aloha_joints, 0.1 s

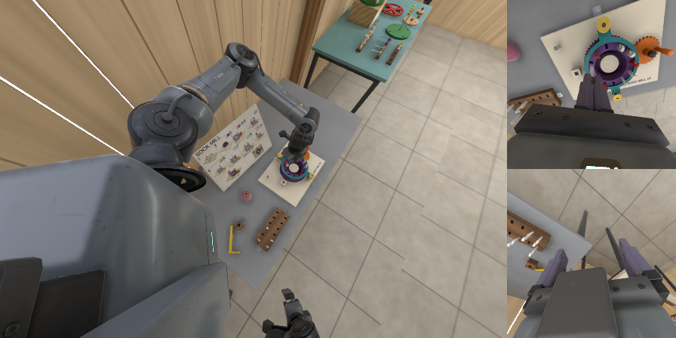R joints -29 7 -12 132 1 -103 12, 254 -197 220, 0 0 -100, 0 -100 0, 94. L joints 62 62 -93 97 -64 -16 48, 408 373 189, 0 1 -100, 96 27 0, 5. Torso joints 666. Base. Head 80 68. Camera 170 56 954, 6 37 -93, 98 -17 0
[1.086, 1.076, -1.615, 1.699, -1.124, -0.288, 0.842, 0.06, -0.502, 0.122, -0.208, 2.312, 0.023, -1.797, 0.218, 1.00, 0.666, 0.000, 0.000, 0.000, 1.397, 1.188]

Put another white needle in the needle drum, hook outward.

[1.050, 1.089, -1.566, 1.582, -1.112, -0.243, 1.062, 0.00, -0.502, 0.123, -0.207, 2.313, 0.023, -1.798, 0.218, 1.00, 0.666, 0.000, 0.000, 0.000, 1.396, 1.188]
